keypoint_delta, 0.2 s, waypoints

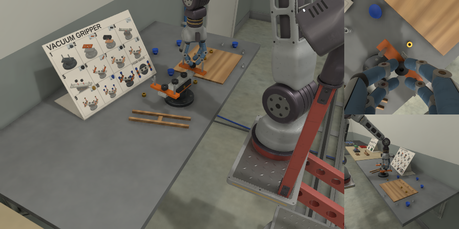R 85 612 1061, 0 100 0, 97 0 23, 8, tips 18 -12 146, 18 12 146, -18 12 146, -18 -12 146. Base. Camera 750, 0 65 76, 100 0 0

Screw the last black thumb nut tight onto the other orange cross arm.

R500500500504501484497500515t500500500i500500500m500500500r500500500 B500500500
